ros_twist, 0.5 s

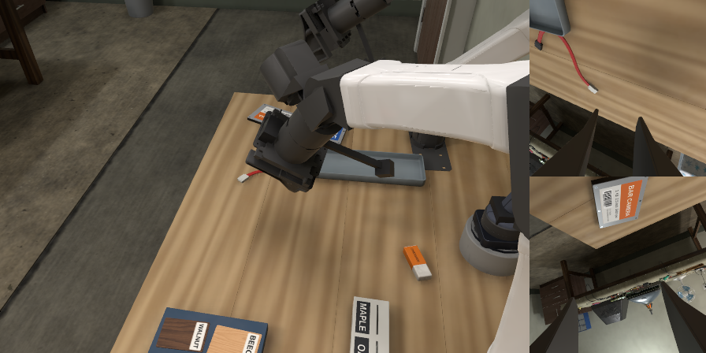R 311 -370 141, 78 -17 -61, 31 94 13, 75. L 317 -25 115, 38 -44 -81, 25 90 -37, 35. Camera 287 530 598, 11 -75 -65, -99 -12 -4

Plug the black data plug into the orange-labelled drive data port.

right_twist: {linear: {x: 0.036, y: -0.044, z: 0.004}, angular: {x: -0.12, y: 0.25, z: -0.15}}
right_gripper: {position: 0.075}
left_twist: {linear: {x: 0.031, y: -0.241, z: -0.024}, angular: {x: 0.45, y: -0.56, z: -1.04}}
left_gripper: {position: 0.035}
